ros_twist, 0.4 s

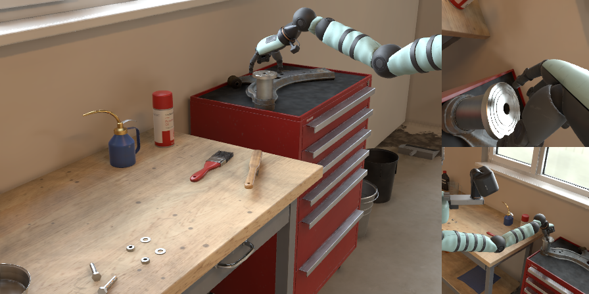R 768 254 201, 40 -19 -90, 55 83 7, 55, tips 11 1 124, 25 97 126, 5 45 63, -12 43 56, -28 40 51. Base. Camera -931 1212 677, 85 -39 -37, -42 -91 -1

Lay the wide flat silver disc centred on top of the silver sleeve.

twist: {linear: {x: -0.045, y: -0.014, z: 0.121}, angular: {x: -0.02, y: -0.01, z: -0.19}}
gripper: {position: 0.072}
thumb: {thumb_x: 0.008, thumb_y: -0.028, thumb_z: -0.005}
index: {index_x: 0.003, index_y: 0.016, index_z: -0.002}
middle: {middle_x: 0.000, middle_y: -0.003, middle_z: 0.022}
ring: {ring_x: 0.000, ring_y: -0.004, ring_z: 0.019}
little: {little_x: 0.000, little_y: -0.004, little_z: 0.016}
cmd_vel: {linear: {x: 0.000, y: 0.000}, angular: {z: 0.000}}
